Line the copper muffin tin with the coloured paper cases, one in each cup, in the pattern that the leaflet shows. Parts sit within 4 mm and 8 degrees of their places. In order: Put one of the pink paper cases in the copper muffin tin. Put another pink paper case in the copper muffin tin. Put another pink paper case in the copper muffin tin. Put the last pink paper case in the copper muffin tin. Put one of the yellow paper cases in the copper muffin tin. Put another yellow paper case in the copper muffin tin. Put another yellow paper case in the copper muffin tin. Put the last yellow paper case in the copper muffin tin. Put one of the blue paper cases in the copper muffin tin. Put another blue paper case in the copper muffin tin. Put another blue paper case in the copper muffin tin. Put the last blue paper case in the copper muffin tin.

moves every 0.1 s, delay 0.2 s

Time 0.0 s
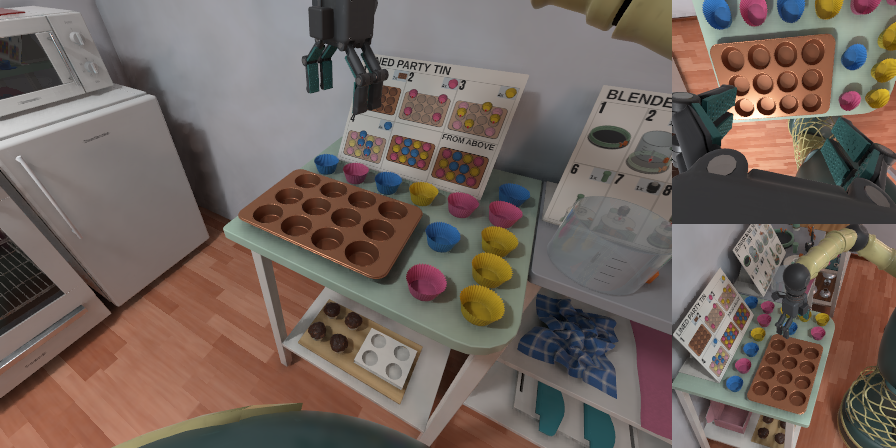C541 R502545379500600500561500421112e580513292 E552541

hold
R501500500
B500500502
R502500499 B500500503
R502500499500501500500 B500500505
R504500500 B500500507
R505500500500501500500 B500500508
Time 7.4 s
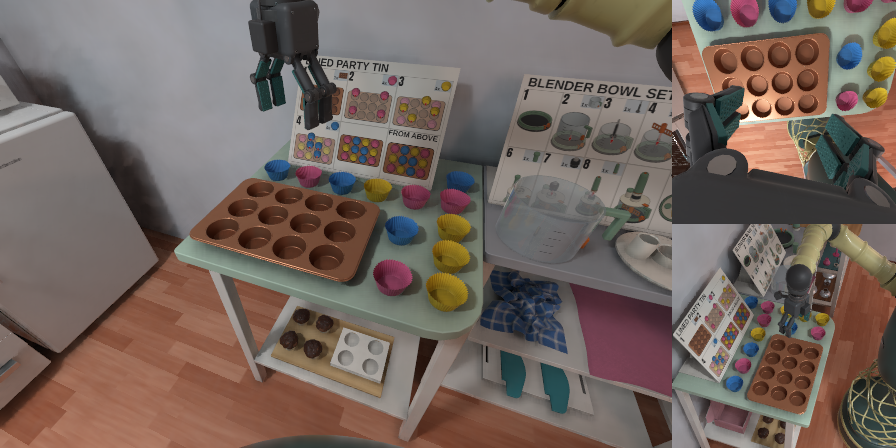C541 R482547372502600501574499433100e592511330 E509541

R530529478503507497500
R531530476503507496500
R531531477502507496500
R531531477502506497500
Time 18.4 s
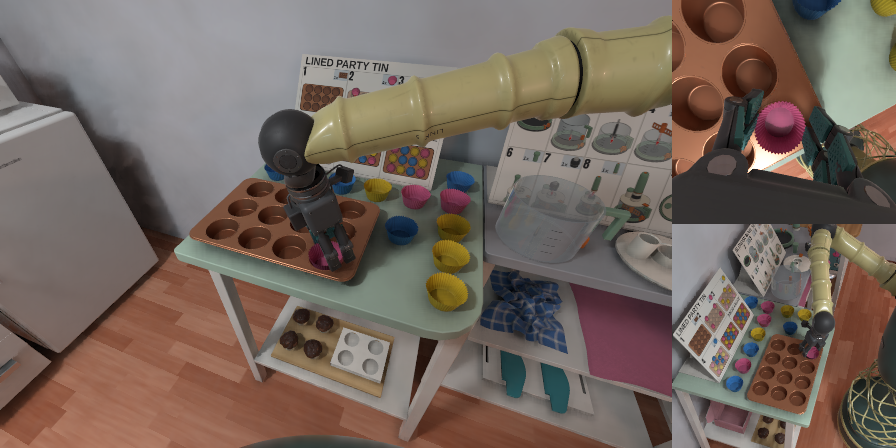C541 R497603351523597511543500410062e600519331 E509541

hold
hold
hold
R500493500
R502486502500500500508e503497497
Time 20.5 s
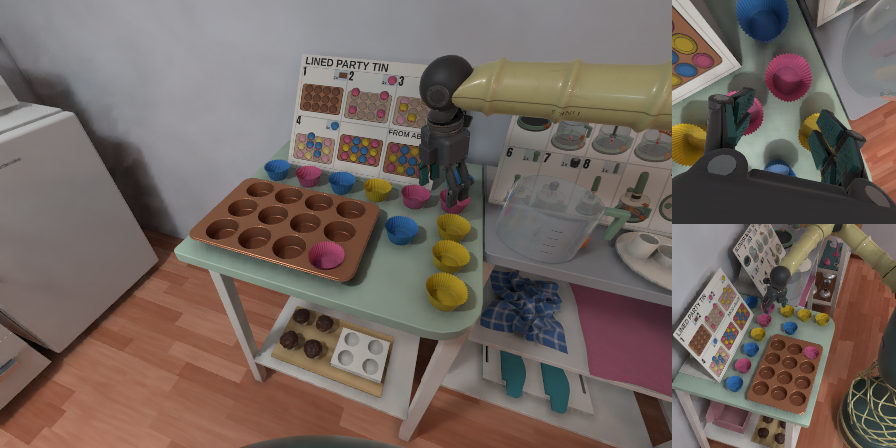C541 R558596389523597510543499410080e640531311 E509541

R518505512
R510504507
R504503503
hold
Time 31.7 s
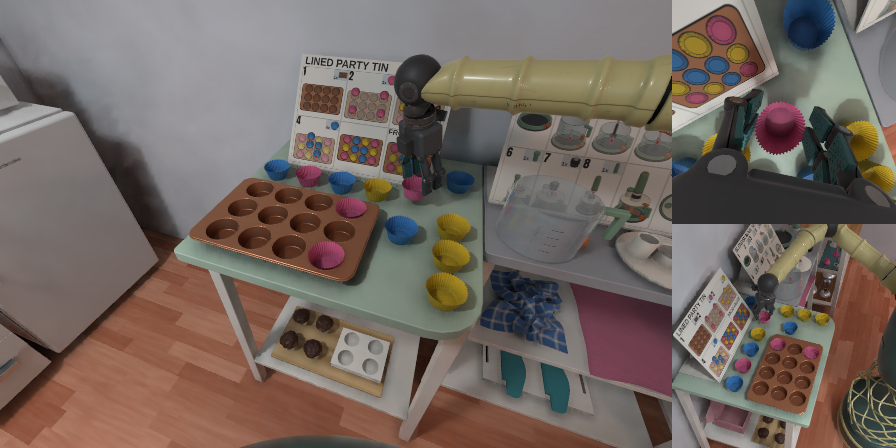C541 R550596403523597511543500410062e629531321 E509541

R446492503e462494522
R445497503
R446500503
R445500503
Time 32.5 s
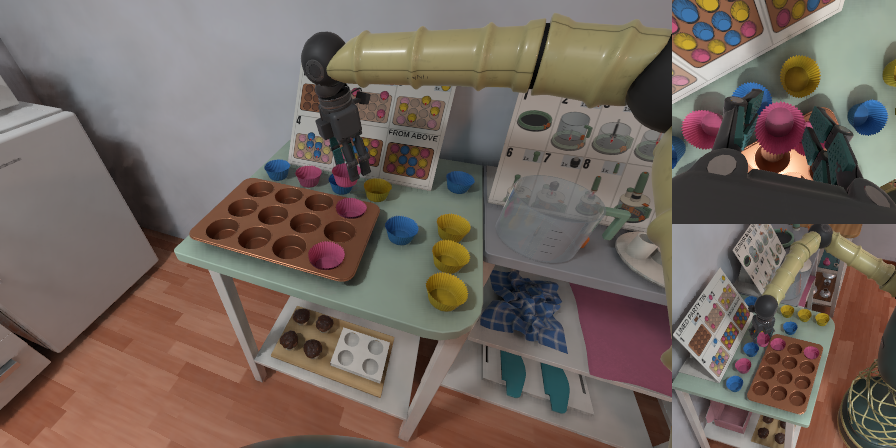C541 R508590405524597511543499410062e596524336 E509541

R445501503
R446501503
R446500502
R447501501
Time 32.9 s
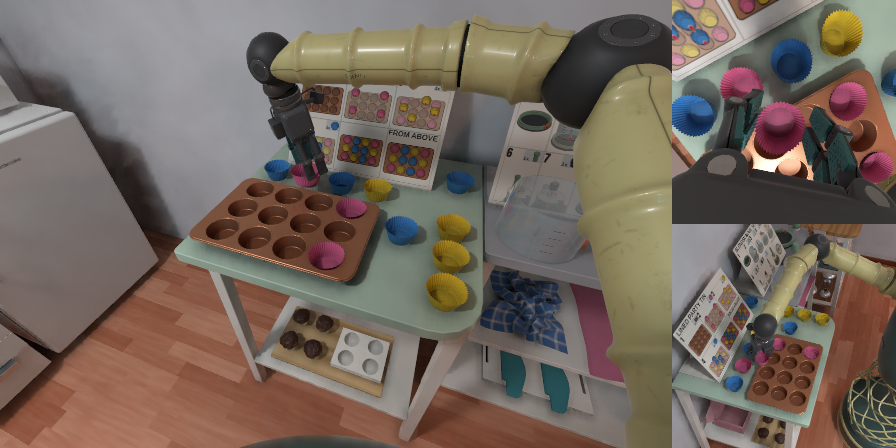C541 R481591406524597510543499410062e575526342 E509541

R456503502
R466505502
R479506501
R488505501
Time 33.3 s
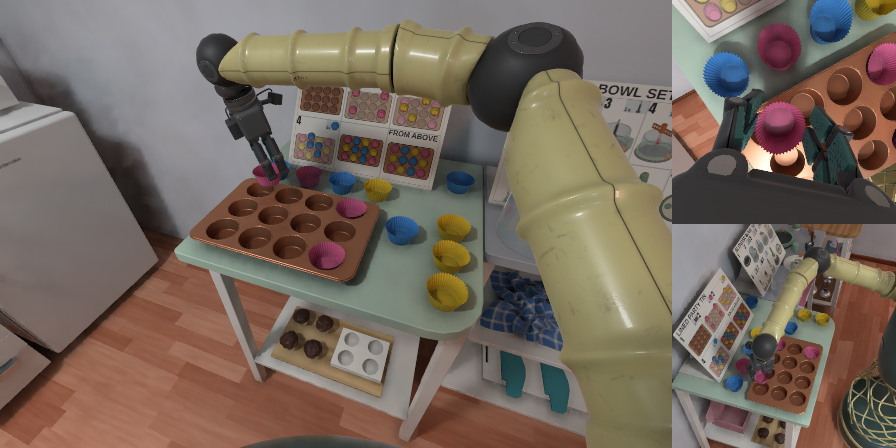C541 R462591407524597510543499410062e554528345 E509541

R495503501
R498501500501500501500
hold
hold
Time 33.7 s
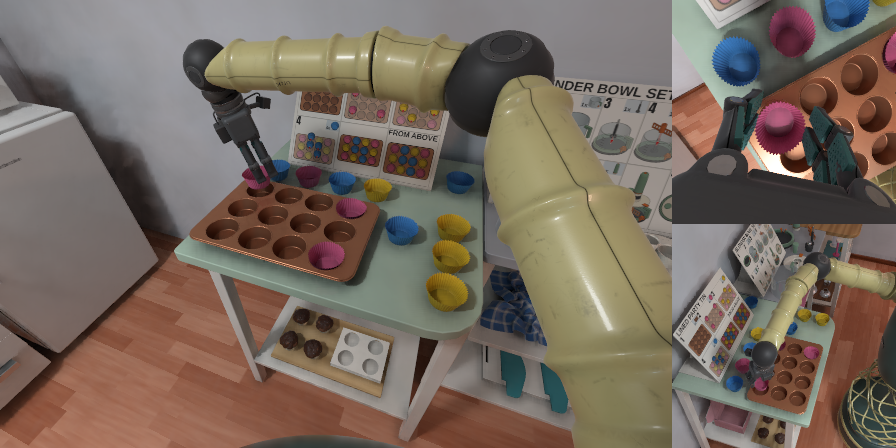C541 R455593407524597511543500410062e547529345 E509541

R500500500
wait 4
R501500500
hold
hold
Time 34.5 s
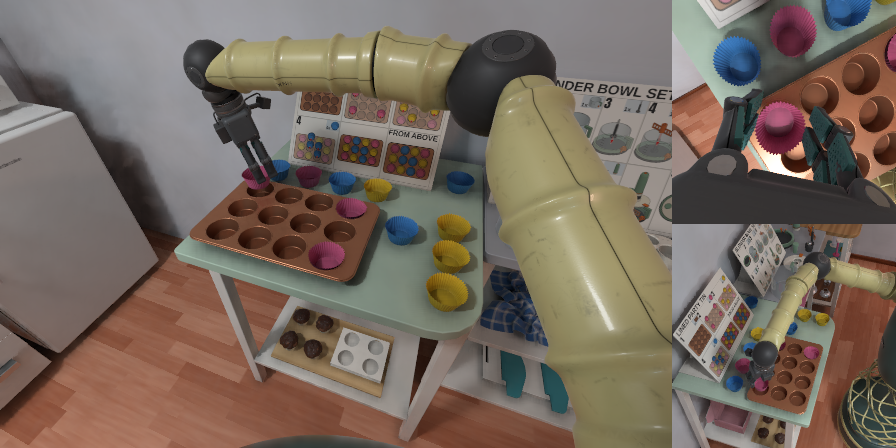C541 R455593407523597511543500410062e547529345 E509541

hold
R500504499
R501510500
R501516501
R500519500
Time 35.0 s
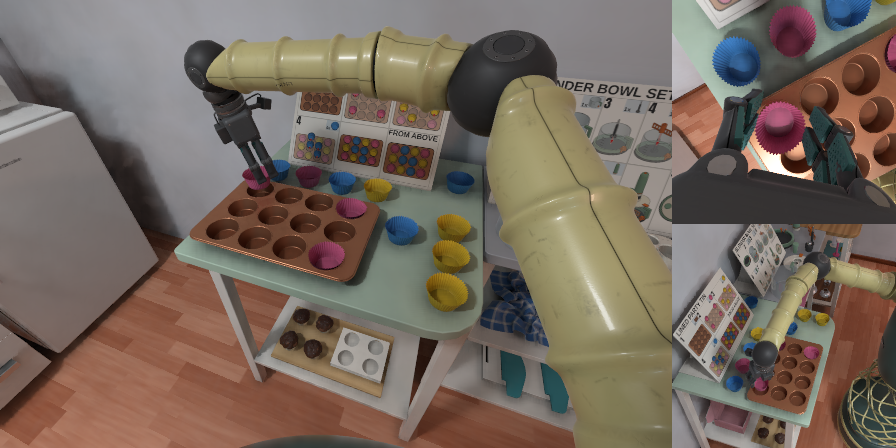C541 R455594407523597511543500410062e548530345 E509541

R499517499
R500513500
R500507500
R500503500500500500510
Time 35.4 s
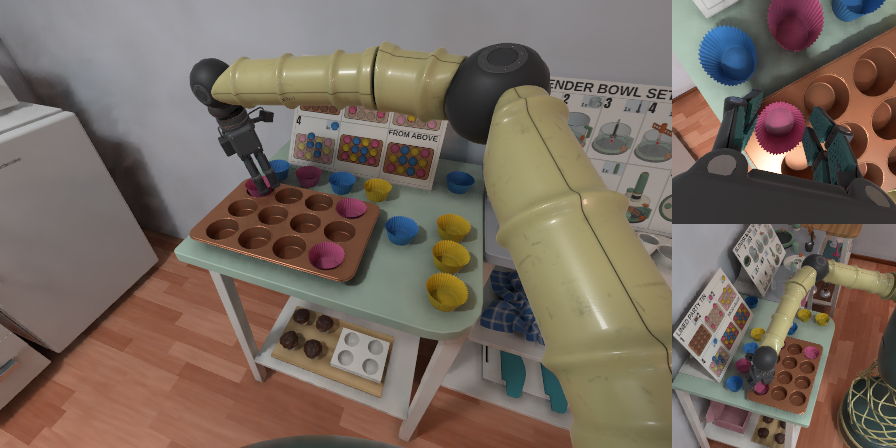C541 R455602407523597511543500410062e548533347 E509541

hold
hold
hold
hold
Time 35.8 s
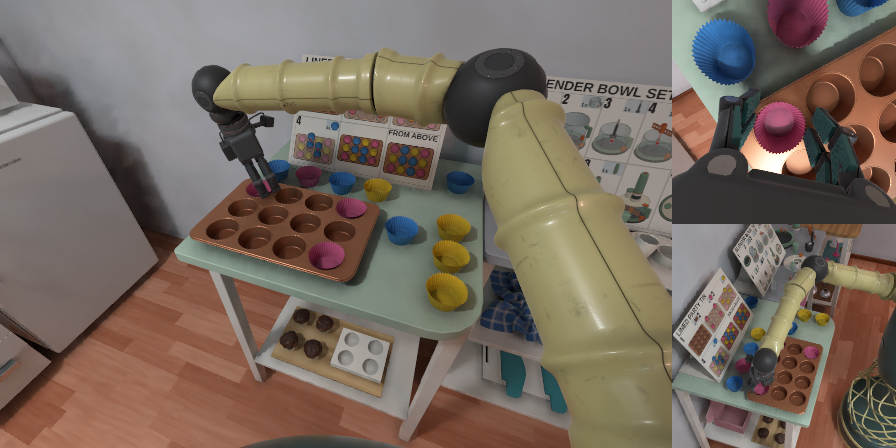C541 R455604407523597511543500410072e548534347 E509541

hold
R500493500
R502487501500500500508
R509484505
R518485512
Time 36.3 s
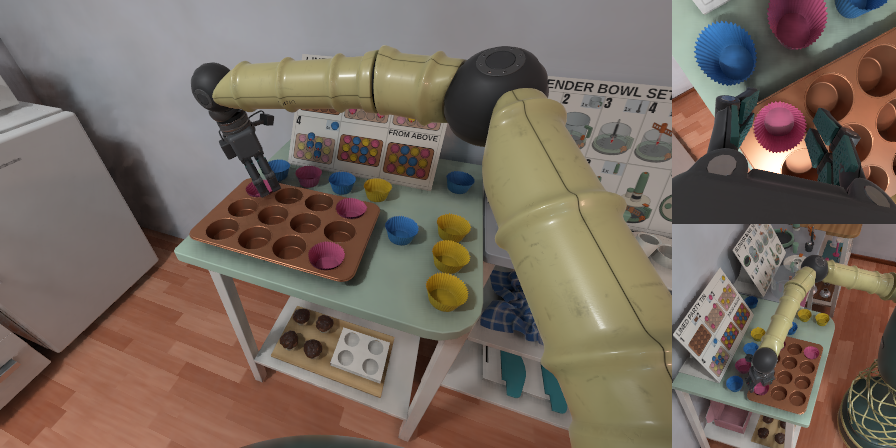C541 R455602407523597511543500410072e548534347 E509541

R529491519
R536496523
R539500524
R537502524
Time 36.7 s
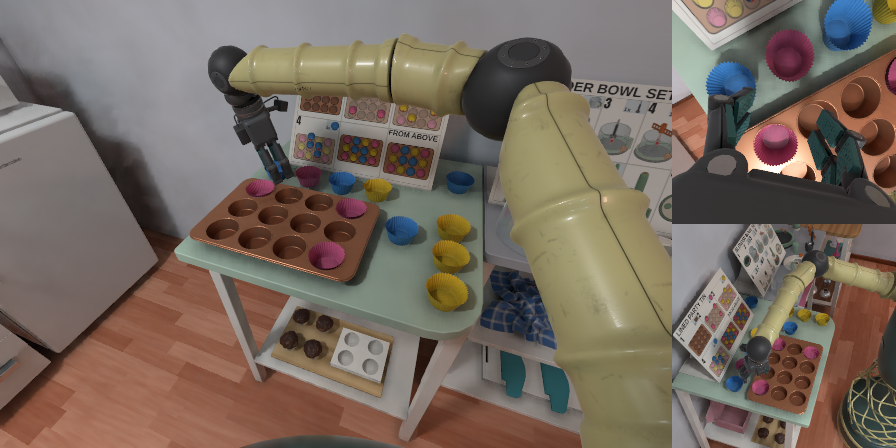C541 R465597414523597511543500410080e553531346 E509541

R531503520
R524504516
R516504510
R510503506
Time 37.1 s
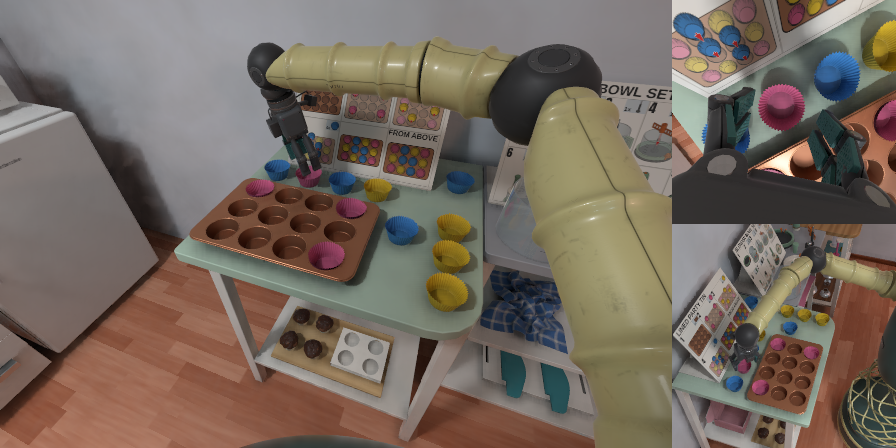C541 R480598423523597511543500410080e563533346 E509541

R504502503
hold
R500500500
hold
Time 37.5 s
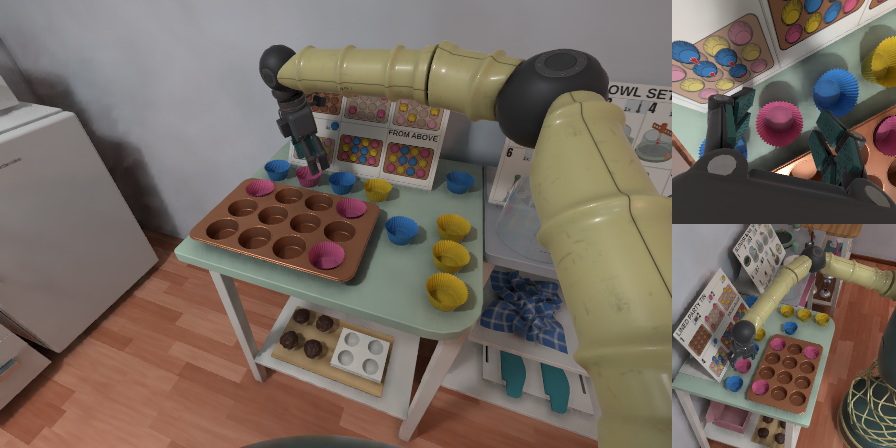C541 R484599426523597511543500410080e566534347 E509541

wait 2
R500505499
R500510499
R500513500
R500512500
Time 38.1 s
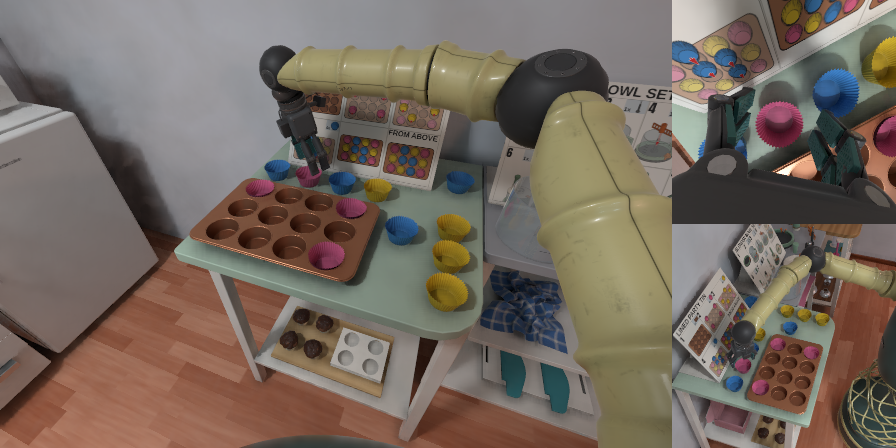C541 R484600426523597511543500410080e566535347 E509541

R500508500
R500503500
hold
R499499499500500500482
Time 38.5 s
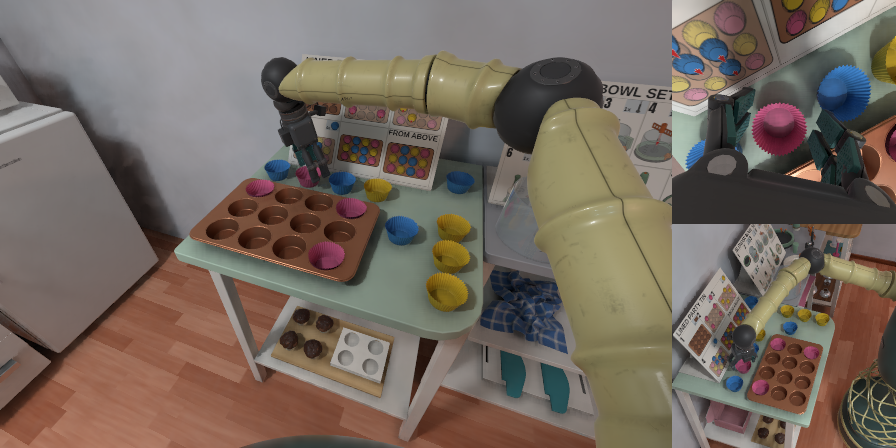C541 R484605426523597511543500410080e566537348 E509541

hold
R500500500
hold
hold
